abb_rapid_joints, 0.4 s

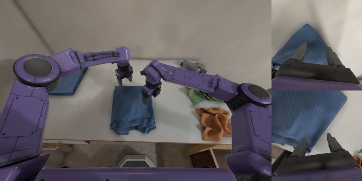R joints 89 35 93 107 53 113 -6, 456 -81 894, 0 0 -100, 65 -76 -1, 68. L joints 112 11 53 68 -32 -84 -71, 593 68 884, 1 0 -100, 65 -76 1, 68. Torso joints 677. Base. Head 0 52. Camera 126 0 1387, 62 0 -78, 0 -100 0
T_ROB_R: MoveAbsJ [88.6,35.4,93.1,107.1,52.8,112.8,-5.9], vmax, fine, tool0;
T_ROB_R: g_MoveTo 68.3;
T_ROB_L: MoveAbsJ [112.0,10.7,53.5,67.9,-32.1,-84.1,-70.6], vmax, fine, tool0;
T_ROB_L: g_MoveTo 68.3;
Set_torso [677.4];
Set_base [0.0,0.0,0.0];
Set_head [-0.1,51.6];

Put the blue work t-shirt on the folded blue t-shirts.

T_ROB_R: MoveAbsJ [91.8,32.5,89.5,96.7,56.0,110.3,-29.0], vmax, fine, tool0;
T_ROB_R: g_MoveTo 61.3;
T_ROB_L: MoveAbsJ [113.9,11.0,49.2,67.6,-28.9,-82.2,-57.8], vmax, fine, tool0;
T_ROB_L: g_MoveTo 61.3;
Set_base [-0.1,0.0,0.0];
Set_head [0.0,51.6];
